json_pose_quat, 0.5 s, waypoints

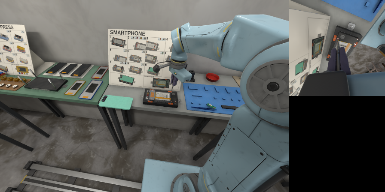R 451 114 98, 1 -1 -100, -86 -52 0, 7. Base. Head 8 46. Camera 19 196 427, 69 10 -72, 14 -99 0
{"arm": {"position": [0.451, 0.114, 0.098], "rotation": [0.001, 0.871, -0.491, 0.007], "gripper": 0.007}, "base": [0.000, 0.000, 0.000], "head": [0.141, 0.802]}

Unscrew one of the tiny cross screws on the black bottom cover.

{"arm": {"position": [0.448, 0.116, 0.093], "rotation": [0.003, 1.000, -0.011, 0.004], "gripper": 0.000}}
